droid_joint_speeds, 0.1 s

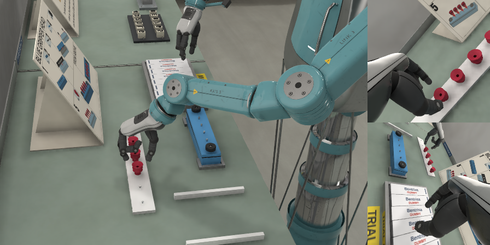R joints 50 80 -85 111 87 -24 -26, 356 -329 132, 0 0 -100, 67 74 0, 20, tips 15 22 124, 16 71 125, 6 43 74. L joints 48 15 -69 66 21 -51 49, 555 82 62, 0 0 -100, -99 17 0, 23, tips 15 -20 124, 15 -74 125, 7 -43 75. Torso joints 478. Base. Camera 645 1083 805, -17 -82 -54, -98 18 3

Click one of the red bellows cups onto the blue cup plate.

[0.00, 0.00, 0.00, 0.00, 0.00, 0.00, 0.00, 0.80, 0.000, 0.000, 0.000, 0.000, 0.000, 0.000, 0.000, 0.000, 0.000, 0.01, -0.07, -0.12, -0.25, 0.00, 0.22, 0.06, 0.75, 0.000, 0.000, 0.000, 0.000, 0.000, 0.000, 0.000, 0.000, 0.000, 0.001, 0.000, 0.000, 0.00]
